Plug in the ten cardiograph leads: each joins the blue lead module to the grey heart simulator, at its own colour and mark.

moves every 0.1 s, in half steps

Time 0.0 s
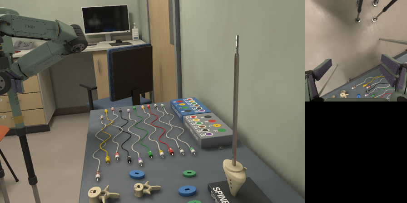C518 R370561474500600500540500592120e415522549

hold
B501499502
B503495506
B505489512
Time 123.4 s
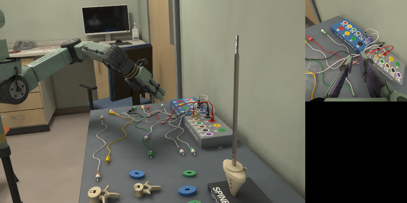C518 R497581529558573536572474436019e404537577

R441522583477482527500
R443522583477484527500
R445524582476484525500
R447524582476484525500e442524524
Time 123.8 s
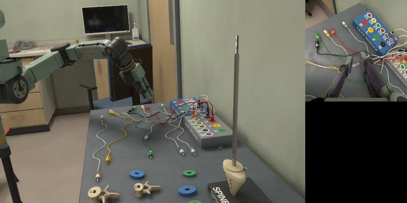C518 R485586547539588527584479450019e389543585

R447528582478484525500e442506518
R449530584478484523500e447502513
R450532585476484523500e457514511
R453536581476486523500e467530511
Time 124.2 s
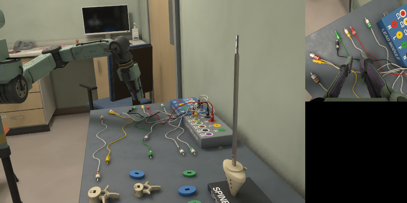C518 R473592565520597514592487463019e377545588

R460540573476486521500e479532508
R465544562478488521500e485526505
R478542541481490516500
R488536523484492513500
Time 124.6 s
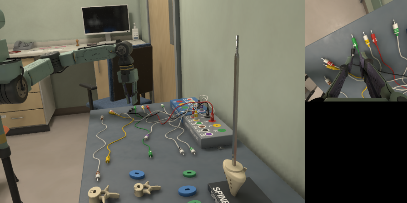C518 R466602579505600498596495473019e374552589

R496522511491496508500
hold
R500500500500500500500
hold
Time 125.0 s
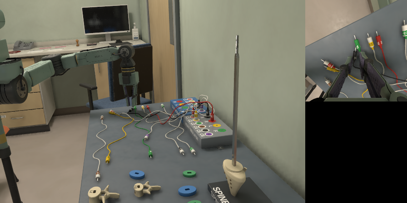C518 R466604580501600493597497475019e375554589

R500498500504500499500
R504490499515502495500
R508480498528502488500
R510476498534504485500
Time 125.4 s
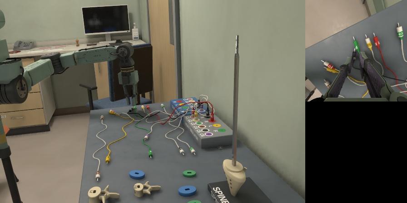C518 R466602580505600504596496473019e374551589

R510478498536504485500
R510480500534504485500e487470498
R510480498533506483500e487468496
R510482498531506482500
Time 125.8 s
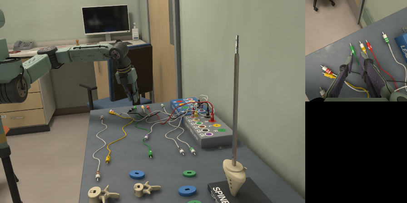C518 R469598580518594529595492468019e371544589

R510484498531508480500
R510482498530508478500
R508484498528510478500
R508486498528512478500
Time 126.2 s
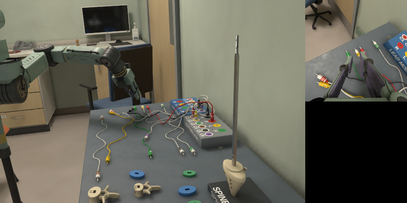C518 R471594579534581548590485460019e368542589

R510486500528512478500
R510488500528512478500
R510488500528514478500
R506490501526516478500
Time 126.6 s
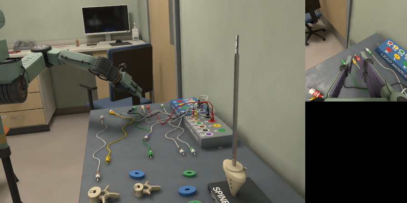C518 R473591579552562559583481448019e364542589

R508490498524518479500
R508490498524518479500
R508490498524520479500
R506492499525522481500
